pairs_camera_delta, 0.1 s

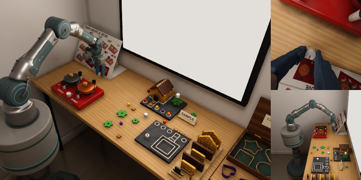R -271 -126 1871, -1 78 63, -81 -37 45, 30. Base. Camera 1139, 0 -77 -63

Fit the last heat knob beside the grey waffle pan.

position x=-30 y=-41 z=-25 rotation rx=-0.2 ry=+0.0 rz=+0.0 grip=-12 | base forward=+0 left=+0 turn_left=+0.0
